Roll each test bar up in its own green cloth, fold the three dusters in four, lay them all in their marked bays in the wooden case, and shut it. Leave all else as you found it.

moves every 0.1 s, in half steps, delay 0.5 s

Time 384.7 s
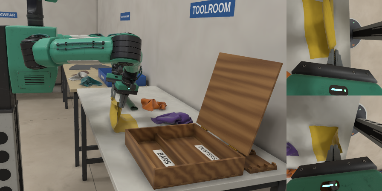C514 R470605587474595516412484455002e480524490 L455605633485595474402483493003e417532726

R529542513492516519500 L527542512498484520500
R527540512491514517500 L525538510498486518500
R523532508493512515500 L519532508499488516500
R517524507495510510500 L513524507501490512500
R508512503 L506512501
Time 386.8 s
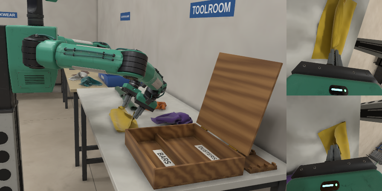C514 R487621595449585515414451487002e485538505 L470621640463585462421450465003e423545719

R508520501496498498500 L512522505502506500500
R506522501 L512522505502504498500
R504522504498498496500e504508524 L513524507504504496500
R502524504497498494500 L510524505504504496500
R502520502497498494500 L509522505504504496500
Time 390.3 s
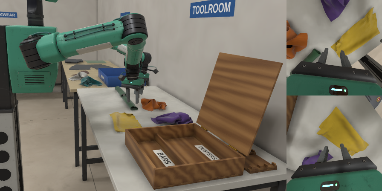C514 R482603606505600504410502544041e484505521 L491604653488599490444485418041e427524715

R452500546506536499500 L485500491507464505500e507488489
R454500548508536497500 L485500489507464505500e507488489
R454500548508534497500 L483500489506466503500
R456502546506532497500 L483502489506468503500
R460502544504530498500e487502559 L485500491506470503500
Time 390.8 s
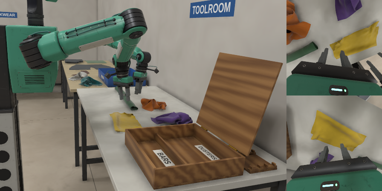C514 R471603614511599503428506569041e482501534 L490603653488599493471490405041e428521714

R463500539504528498500e487500553 L485500491506472503500
R467500533506524499500e488502543 L487500491504476504500
R472500527504520500500 L489500491502480504500
R480500518504516500500 L491498493502486502500
R487500509 L493498495502492502500
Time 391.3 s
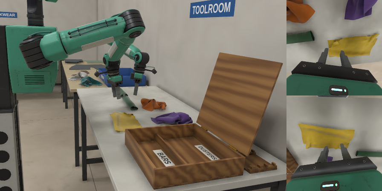C514 R459604627514599505454503589041e480501550 L486604650485599495503495400041e428519713

L498498496
hold
hold
hold
hold
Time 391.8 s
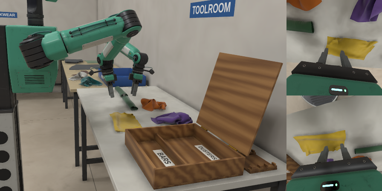C514 R452604636517599504474500597041e476501562 L483604649483599495524499403041e429517712

R500498496
L498498496
hold
hold
hold
R498518502 L495512486500504498500
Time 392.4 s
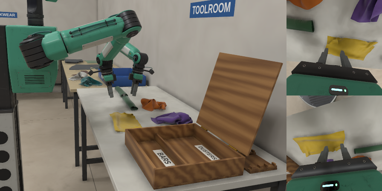C514 R451604637517599505475499597041e476501562 L483604649483598495525500403041e429517712

R499538508500500500503 L492526473500508498500
R501556514 L491536463498512500500
R501564516 L492540459498514500500
R499568516500500498500e497548534 L490544455498516498500
R499566514e497546530 L488546453498516498500
R499558510e496544526 L486546455498516498500
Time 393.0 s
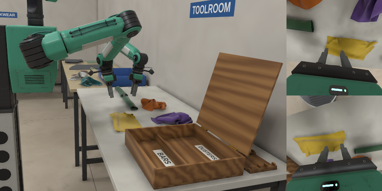C514 R451605637517599505474499597041e477502563 L483605648483598495524499403041e429518712

R499550506 L488544459498516498500
R498538502 L491542467496514500500
R498528498e508538495 L492538475498512500500
R498520498e509540491 L493532485498510498500
R500516498e509538489 L493528489498510498500
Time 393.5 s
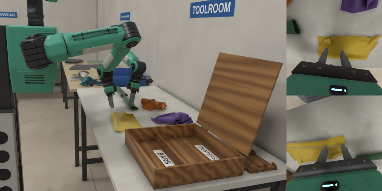C514 R451623641517598504475500597044e476514571 L480617637483598496511497401041e435525705

R500514498 L493526493498510500500
R500512498 L495522494498510500500
R498508498 L496518496500506498500
R498504498 L496512498500504498500
R498502498 L498504502
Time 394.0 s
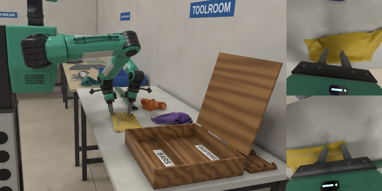C514 R451633642517598504475500597044e477524573 L478628629483598495499495400041e439532700

L501500512
L504500522
L507500530
L507498534
L507498534
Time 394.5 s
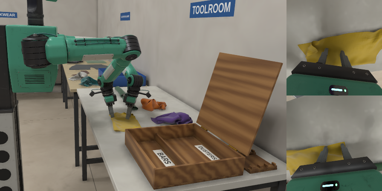C514 R451636642517598505475500597044e477528572 L477634628483598495491494401041e440535699

L509500533500496500500
L507500534502494500500
L507500534502490500500
L505500534502486502500
L505500532502486502500
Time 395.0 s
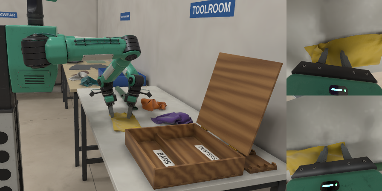C514 R451636642517598505475500597044e477528572 L478634634483598495491494401041e437536702

L505498532504486500500
L505498530504486500500
L504498528502486500500
L504498526502486502500
L502496524502488502500
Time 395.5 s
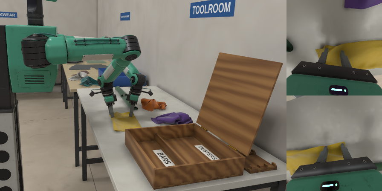C514 R451636642517598505475500597044e477528572 L481635644483598495499495400041e434536707

L502496518502488500500
L501496512502488500500
L498490502502490500500
L495480494502492500500
Re500502500 L493470489502494500500e504478496
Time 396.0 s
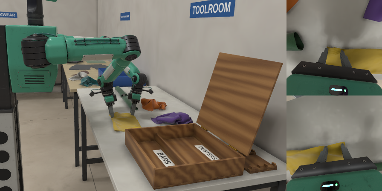C514 R451636642517598505475500597044e477528572 L482635652483598495512497401041e431535711

L491464485502494500500
L493464487502494500500
L493472491
L495484494
hold
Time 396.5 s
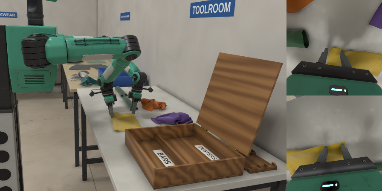C514 R451636642517598505475500597044e477528572 L482633655483598495521499402041e430534713

hold
hold
hold
L495508494500508500500
L491518491500518500503
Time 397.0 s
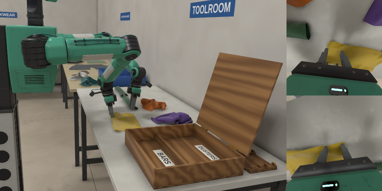C514 R451636642517598505475500597044e477528572 L481625653484599495525500403041e430528713

L489526489500526500500
L489528489500530500500
L489528491500526500500
L491526493502518500500
L496520496
L498514498500502500500
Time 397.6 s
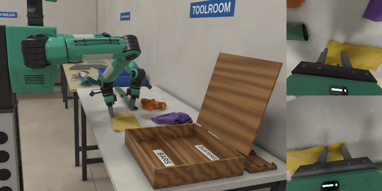C514 R451636642517598505475500597044e477528572 L480628652483599497516499401044e430530712

R498504498 L500510498
L500508498
hold
hold
R500504498500500500495 L498504498500500500495
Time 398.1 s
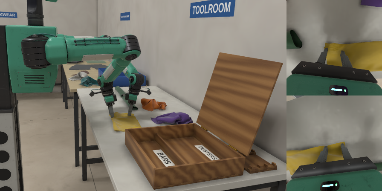C514 R451636642517598505475500597044e477528572 L478635650483598500500500400044e433534709

hold
hold
R500504496
R500504496498500500495 L498504500500500500495
hold
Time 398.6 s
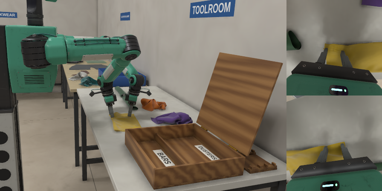C514 R451636642517598505475500597044e477528572 L478636650483598500500500400044e433535709

R500504496500500500496 L498504498500500500496
R499504494
R499504494498500500495 L498504496500500502494
R499504492 L497504494
R501504492500500500495 L497504494500500500496
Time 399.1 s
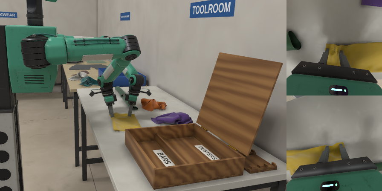C514 R451636642517598505475500597035e477528572 L478636650483599500499500400035e433535709

R501504492 L497504492
R501504492498500500495 L497504492500500500495
R501504490 L497504492
R501504490500500500495 L497504492500498500496
L497504492
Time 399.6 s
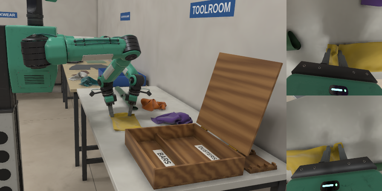C514 R451636642517598505475500597022e478528572 L478636650483598500499500400022e433535709

R499504492498500498496 L497504492500500502496
R501504490 L497504492
R501504490500500500497 L497504492500500500494
L497504494500500500495
R501504492500500500504 L497504494
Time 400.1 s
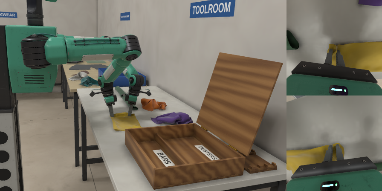C514 R452636641516598505475499597013e478528571 L478636648483599499500499400013e433535708

hold
R500504496498500500497
hold
R500504496 L498504496
R499504494
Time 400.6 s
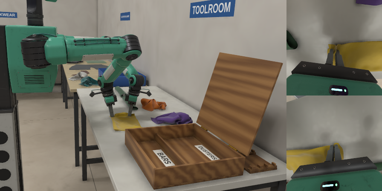C514 R452636640517598505475499597004e479527570 L478636647483598500499500400008e434535708

hold
hold
R499494494 L498494496500498500500
R501484492 L497484492500496500500
R501474492 L497474490500494500500
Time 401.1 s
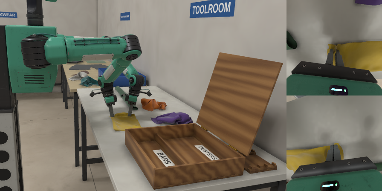C514 R452636639517598505475500597002e479527570 L478636647483598500499500400008e434535707

R499466492 L499468490500492500500
R499464492e503474488 L499466490500492500500
R499468492e503474488 L499466492500494500500
R501474494e501484492 L499472492500494500500
R501478494e501488492 L499478494500496500500
L498488496500498500500
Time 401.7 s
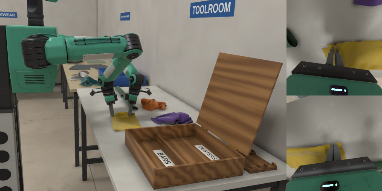C514 R453633638517598504475500597002e479525568 L478633646483598499502499400007e434533708

hold
hold
R498498498
hold
hold
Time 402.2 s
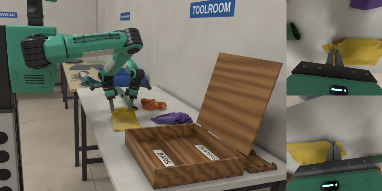C514 R453625637517598504475500597002e479519566 L479626644483598498508499400007e433529708

hold
R501482490 L501480490500498500500
R502464482 L504462480
R506450473 L505450471502498500500e511472483
R505446467 L505446467502498500500e512468479
R507448465 L507448465500496500500
R507456463 L507454463502496500500
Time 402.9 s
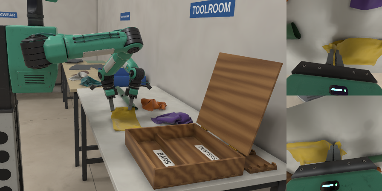C514 R453625637517598504475500597002e480519565 L478625644483598498508499400007e433529709

R509464461504500502500e507472447 L507462463506496501500
R508470457510500503500e510478433 L508470459510496503500
R510474453514500505500e513488417 L510474453516494505500
R511476449518500504500e512494405 L511478449520492504500
R512482451522500504500 L512482451520492504500
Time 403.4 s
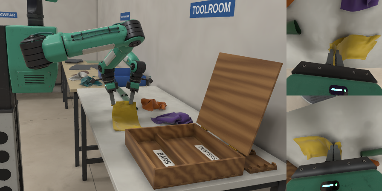C514 R455613630517598505474500597002e481510557 L480613637483599498510499401007e435522705

R510488453523500506500 L510488453520494504500
R508500455519500506500 L508498457520494504500
R508508459518500504500 L506506459520494502500
R509514461518500504500 L507514461520494502500
R508520459518500504500e493536416 L507520461518496502500
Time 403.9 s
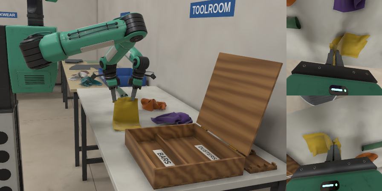C514 R458605619514598515475489596002e483505537 L483606626480598508515511402007e442517691

R507524461518500504500e489538423 L507524461518496502500
R505524465516500505500 L505524465516496503500
R501520472512500503500 L502520474514496501500
R502514482510500501500 L502514482510498501500
R499508492
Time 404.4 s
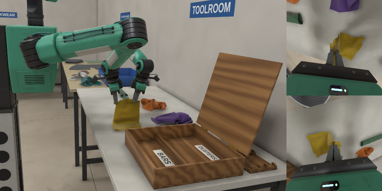C514 R461605607509594533476470592002e484511512 L486606614476594525520530407007e450517671

L498502500
L496498502500500498500
L496498502
hold
R498498500 L498498500
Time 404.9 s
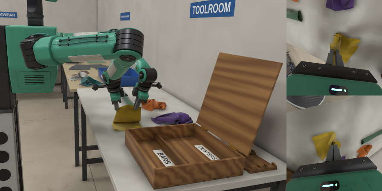C514 R463611598506589546477457587002e481520494 L488612605472589537522543413007e453523654

hold
L498498502
R496498504 L498498504
hold
hold
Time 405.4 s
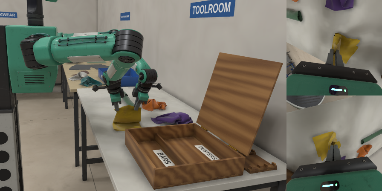C514 R463612598506588546477456587002e481520493 L488612605473589537523544413007e453523653

hold
R493492513494500499500 L493490511494498499500
R490482523488500497500 L490482523488500497500
R487476535484500495500 L489476535484500495500
R487474537482500496500e511454581 L485476537482500496500
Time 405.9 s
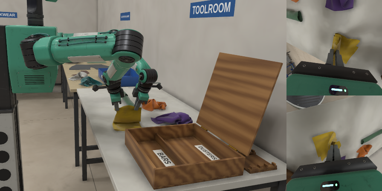C514 R463612598506589546477456587002e481520493 L488612606473589537522543413007e453523654

R485478537480500496500 L485478535480500496500
R485484537479500494500 L485484535480500496500
R485494539483500493500 L487492539482500496500
R486502543486500495500 L488500543484500495500
R486506545486500497500e500490584 L486506545486500495500
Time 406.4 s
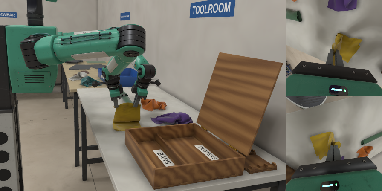C514 R461608603508592538476465591002e483516502 L487609611475592529524535409007e452520662

R486508545486500497500 L486510545486500495500
R489510535486500495500 L487510535486498497500
R492510523488500495500 L492508523488500497500
R496506504498500498500 L496506504498500500500
R501504490510500503500 L501504490510500503500
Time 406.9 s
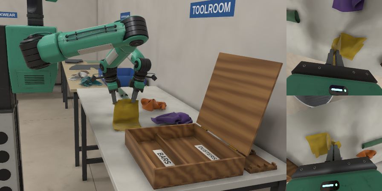C514 R458607614512597522475481595002e485508526 L484607621479597513525518405007e446517683

R504504474518500504500 L504504474518500504500
R507502465520500504500 L507502467520500504500
R507502465518500504500 L505502465520500504500
R505504467516500505500 L503504468518500504500
R505510469518500504500e501524424 L503510470518500504500
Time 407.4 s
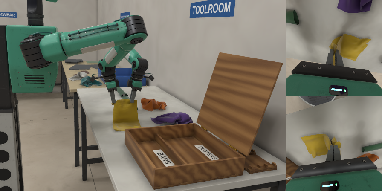C514 R456609621515598514475490596002e484507541 L482609628480598505525510404007e441519695

R505514471518500504500 L505514471518500504500
R505520469519500506500 L505520469518500504500
R505526469518500504500 L505524469518500504500
R505528469518500504500 L503526472518500504500
R504526474516500505500 L504524474516500503500
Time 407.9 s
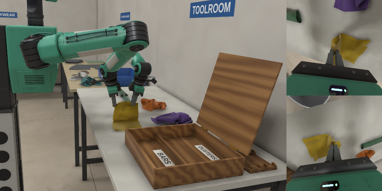C514 R458610612510594531476472593002e486512523 L484611619476595522524528407007e448519679

R504520480512500503500 L502520480512500503500
R501516484510500501500 L501516486510500503500
R499508492 L499508494
hold
hold
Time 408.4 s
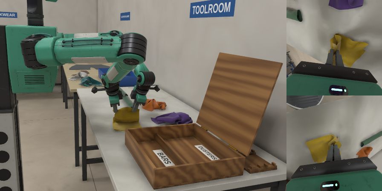C514 R460617604506588547478455587002e484523503 L486617611472588538523544413007e452525660

hold
hold
L498498500
hold
R498504496 L500504496
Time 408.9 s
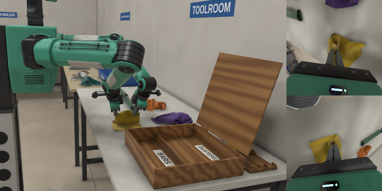C514 R461620601505585552478450584002e482529494 L486620608471585543522550416007e453529651

R501512490502500502500 L501510488502500500500
R502518482504500502500 L502518482504500500500
R504522476504500502500 L504520478504500500500e501544468
R504522476504500500500 L504522478504500502500e497548470
R502522482 L502522482e497540470
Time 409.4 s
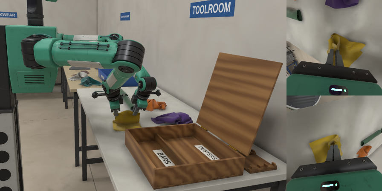C514 R461620601505585552478450584002e482529494 L487620608471585543522550416007e453529651

R501520486 L501520486
R501520490 L501520488
R499516492 L501516492
R499514492500500500510e500500500 L499512494500500500503
R499506494500500500509e500496500 L497506494
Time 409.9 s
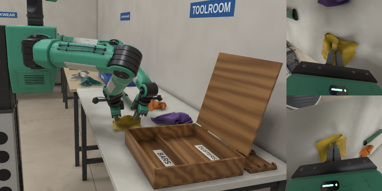C514 R463625595504583555479447582002e479533487 L488626602470584546521553418007e453537645

R500500496500500500514 L500500496500500498511
R498498496498500500500 L500498498498500498500
R498496498496500498515e500500502 L498496498496500498511
R498494498e500498498 L498494498
R500494496496500498500e500494500 L500492496496500498500
